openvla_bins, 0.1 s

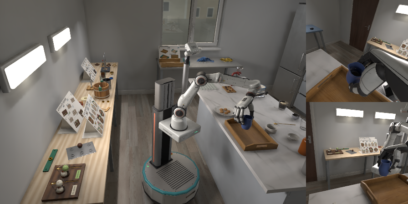R 718 147 1608, 13 99 9, -92 15 -36, 63, tips 22 25 177, 30 109 178, 6 110 178, -18 103 173, -39 117 155. Base. Camera 1242, 1 -88 -47

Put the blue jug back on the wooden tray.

137 135 138 128 129 129 89 128 128 128 128 128 128 128 128 128 128 128 128 128 128 128 128 128 128
